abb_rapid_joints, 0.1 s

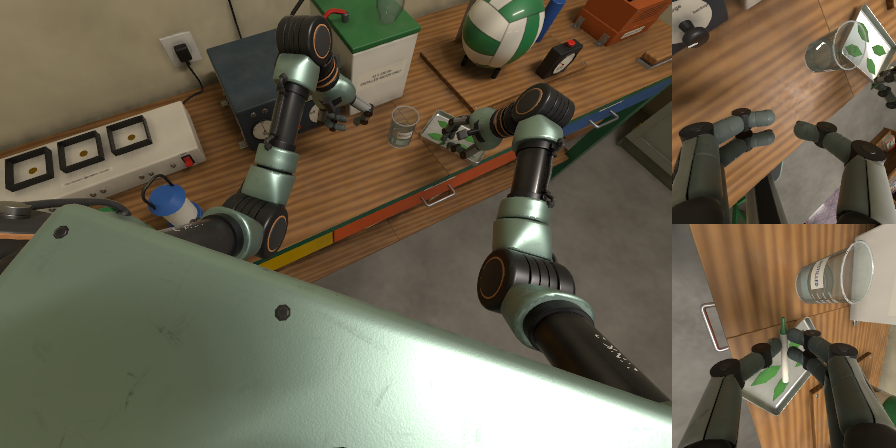R joints 37 -5 67 21 -84 -38, 674 -96 82, 31 44 -85, 66 55 52, 4, tips 0 -11 146, 12 11 147, -12 10 147. L joints 30 -3 94 16 -109 107, 591 147 139, 22 -31 -92, 11 -93 34, 18, tips 0 18 129, 12 -17 131, -12 -17 131. Torso joints 721. Camera 112 20 660, 39 13 -91, 32 -95 0
T_ROB_R: MoveAbsJ [36.9,-4.9,67.3,21.2,-83.8,-38.2], vmax, fine, tool0;
T_ROB_R: g_MoveTo 4.1;
T_ROB_R: Set_thumb [0.0,-10.7,145.6];
T_ROB_R: Set_index [11.5,10.8,146.7];
T_ROB_R: Set_middle [-11.5,10.3,146.6];
T_ROB_L: MoveAbsJ [29.9,-3.2,93.7,15.8,-108.8,106.7], vmax, fine, tool0;
T_ROB_L: g_MoveTo 18.0;
T_ROB_L: Set_thumb [0.0,18.4,129.5];
T_ROB_L: Set_index [11.5,-16.7,130.8];
T_ROB_L: Set_middle [-11.5,-16.7,130.7];
Set_torso [721.2];

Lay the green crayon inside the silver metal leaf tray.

T_ROB_R: MoveAbsJ [39.9,-4.9,61.3,17.3,-78.7,-30.0], vmax, fine, tool0;
T_ROB_R: g_MoveTo 0.0;
T_ROB_R: Set_thumb [0.0,-6.1,143.7];
T_ROB_R: Set_index [11.5,6.9,145.4];
T_ROB_R: Set_middle [-11.5,6.9,145.4];
T_ROB_L: g_MoveTo 18.3;
T_ROB_L: Set_thumb [0.0,19.0,129.5];
T_ROB_L: Set_index [11.5,-16.9,130.7];
T_ROB_L: Set_middle [-11.5,-16.9,130.6];
